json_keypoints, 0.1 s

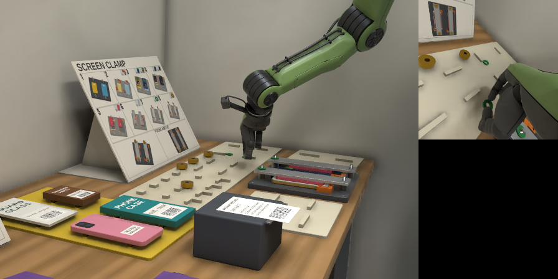R 218 -502 27, 0 -2 -100, -45 -89 2, 6, tips 18 32 106, 18 62 107, 7 45 64, -11 42 57. Base. Camera 902 616 345, -45 -87 -20, -89 45 4
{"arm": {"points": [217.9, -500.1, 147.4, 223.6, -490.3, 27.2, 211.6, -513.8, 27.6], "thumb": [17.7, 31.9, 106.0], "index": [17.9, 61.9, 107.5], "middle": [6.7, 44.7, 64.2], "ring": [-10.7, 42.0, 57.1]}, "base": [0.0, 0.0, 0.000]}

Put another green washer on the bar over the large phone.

{"arm": {"points": [215.1, -493.9, 173.1, 218.2, -490.0, 52.8, 209.6, -508.0, 53.6], "thumb": [17.8, 34.9, 104.6], "index": [18.9, 58.3, 106.2], "middle": [6.7, 44.8, 64.2], "ring": [-10.7, 42.1, 57.0]}}
